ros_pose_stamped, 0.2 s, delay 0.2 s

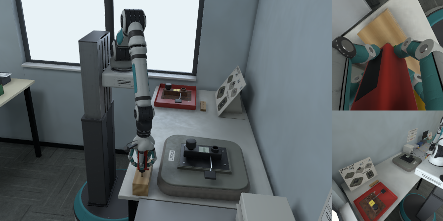R 250 -506 142, 0 -4 -100, 0 100 -4, 36, tips 0 -30 145, 27 -10 146, 13 20 144, -8 23 144, -24 -4 144. Base. Camera 393 -1548 948, -4 89 -45, 100 8 5
pose: {position: {x: 0.2500, y: -0.5061, z: 0.1422}, orientation: {x: 0.002, y: 1.000, z: -0.020, w: 0.000}}
gripper: {position: 0.0359}
thumb: {thumb_x: 0.0000, thumb_y: -0.0297, thumb_z: 0.1455}
index: {index_x: 0.0270, index_y: -0.0102, index_z: 0.1460}
middle: {middle_x: 0.0130, middle_y: 0.0200, middle_z: 0.1442}
ring: {ring_x: -0.0078, ring_y: 0.0230, ring_z: 0.1442}
little: {little_x: -0.0236, little_y: -0.0036, little_z: 0.1445}
base: {forward: 0.0000, left: 0.0000, turn_left: 0.000}

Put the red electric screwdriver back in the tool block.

pose: {position: {x: 0.2499, y: -0.5064, z: 0.1388}, orientation: {x: 0.002, y: 1.000, z: -0.025, w: 0.000}}
gripper: {position: 0.0211}
thumb: {thumb_x: 0.0010, thumb_y: 0.0006, thumb_z: 0.1273}
index: {index_x: -0.0160, index_y: 0.0009, index_z: 0.1130}
middle: {middle_x: -0.0052, middle_y: -0.0115, middle_z: 0.1181}
ring: {ring_x: 0.0108, ring_y: -0.0094, ring_z: 0.1165}
little: {little_x: 0.0104, little_y: 0.0074, little_z: 0.1185}
base: {forward: 0.0002, left: -0.0001, turn_left: 0.000}
